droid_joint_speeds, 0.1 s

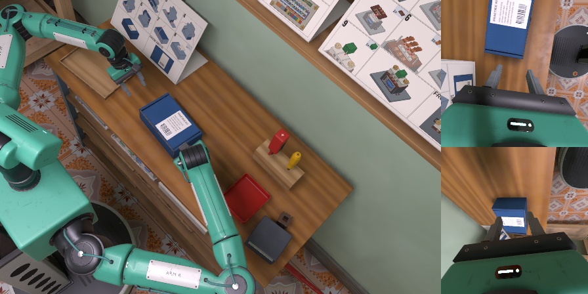R joints 105 55 -94 126 -86 66 -19, 506 -145 171, 26 38 -89, -96 3 -27, 56. L joints 87 55 -73 119 96 -82 -28, 523 181 165, 15 -34 -93, -99 2 -17, 55. Torso joints 537. Base. Camera 79 -548 1446, 37 25 -89, 75 -65 13

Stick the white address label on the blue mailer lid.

[0.00, 0.00, 0.00, 0.00, 0.00, 0.00, 0.00, 0.49, -0.03, 0.16, 0.06, 0.06, 0.02, 0.03, -0.11, 0.50, 0.002, 0.000, 0.000, 0.00]
